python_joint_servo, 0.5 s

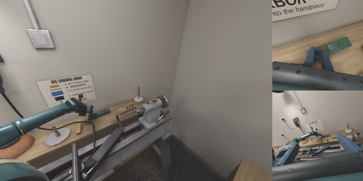R joints 78 43 1 120 -70 88 28, 312 -167 543, 38 90 -20, 89 -41 -18, 110. L joints 28 74 -33 91 -128 52 37, 535 538 64, 61 22 -76, 32 -95 -1, 19. Torso joints 502. Base. Head 18 26. Camera 116 28 512, 86 28 -43, 31 -95 0
right.servo_j([1.363, 0.743, 0.022, 2.090, -1.224, 1.542, 0.491])
right.gripper.move(0.110)
left.servo_j([0.484, 1.285, -0.579, 1.582, -2.241, 0.901, 0.649])
left.gripper.move(0.019)
torso.move(0.502)
base.move(0.000, 0.000, 0.000)
head.move(0.317, 0.448)

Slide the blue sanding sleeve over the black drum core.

right.servo_j([1.364, 0.742, 0.021, 2.090, -1.225, 1.542, 0.492])
left.servo_j([0.432, 1.322, -0.569, 1.623, -2.295, 0.836, 0.723])
left.gripper.move(0.000)
